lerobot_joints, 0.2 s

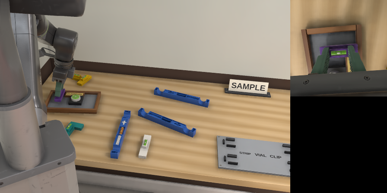R joints 22 42 81 17 57 -92, 540 -203 53, 12 22 -97, 87 -50 -1, 35. Torso joints 388. Camera -533 10 760, 71 -40 -57, -48 -88 2
{"j1.pos": 22.1, "j2.pos": 41.6, "j3.pos": 81.0, "j4.pos": 17.2, "j5.pos": 56.9, "j6.pos": -91.8, "grip.pos": 32, "t1.pos": 387.5}

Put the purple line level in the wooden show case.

{"j1.pos": 22.3, "j2.pos": 42.6, "j3.pos": 81.4, "j4.pos": 17.4, "j5.pos": 55.6, "j6.pos": -92.4, "grip.pos": 23, "t1.pos": 387.6}
